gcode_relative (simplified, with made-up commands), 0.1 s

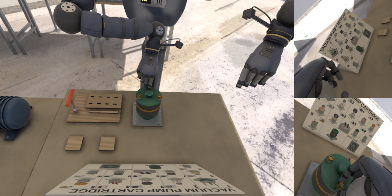R 359 66 997, 3 0 -100, 100 -1 3, 6, tips 15 32 124, 17 61 126, 7 45 63, -10 42 56, -22 42 51. L 418 371 1150, 1 -1 -100, -91 42 -1, 15, tips 17 -26 106, 17 -68 108, 7 -44 74, -10 -40 66, -21 -39 59. Base. Camera 865 143 1490, -65 -11 -75, -23 97 6

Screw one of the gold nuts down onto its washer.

T1 G91 G1 X0.0 Y0.0 Z0.0 A0.1 B-0.2 C11.4 S8.8
T1 M100 (index) -0.5 2.0 0.1
T2 G91 G1 X0.0 Y0.0 Z0.0 A0.0 B0.0 C0.0 S15.2
